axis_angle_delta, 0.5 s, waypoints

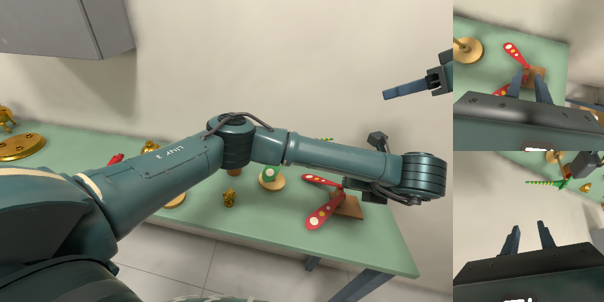R 640 -67 1123, 39 67 -63, -86 51 1, 36. L 559 -70 905, 59 17 -79, 28 -96 0, 26. Base. Head 30 40. Camera 103 43 1296, 66 39 -64, 50 -86 0

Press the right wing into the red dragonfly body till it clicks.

right position: 0.0 0.0 0.0
left position: 3.6 1.4 -3.7; rotation: 0.41 -0.60 0.69 0.7
base: 0.0 0.0 0.0
